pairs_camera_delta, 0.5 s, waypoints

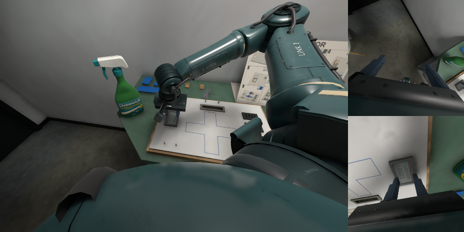R -7 -10 500, 4 43 90, -99 -11 10, 37. L -448 9 134, -30 30 91, 78 -47 41, 105. Base. Head -31 49. Camera 417, 0 -65 -76

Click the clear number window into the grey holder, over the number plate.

R: position x=+0 y=+11 z=+13 rotation rx=-0.3 ry=+0.1 rz=+0.0 | L: position x=+0 y=+0 z=+1 rotation rx=-0.1 ry=+0.2 rz=-0.3 | base forward=+0 left=+0 turn_left=+0.0
